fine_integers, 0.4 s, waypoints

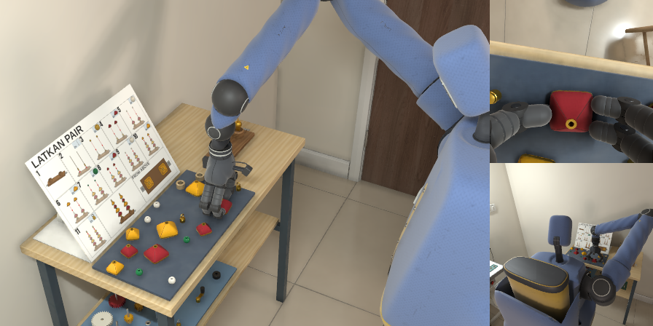R 667 -4 778, 0 1 -100, -9 100 1, 42, tips 0 -33 159, 15 31 160, -15 31 160. Base. Camera -3 1176 1945, 36 -71 -60, -89 -46 1
66686,-391,77842,-1389,31364,95,4169,0,-3330,15909,1517,3075,15997,-1517,3104,15956,0,0,0

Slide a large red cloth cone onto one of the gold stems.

66630,-390,78445,-1192,31400,124,2687,0,-2963,15719,1517,2716,15867,-1517,2828,15855,10,3,-2
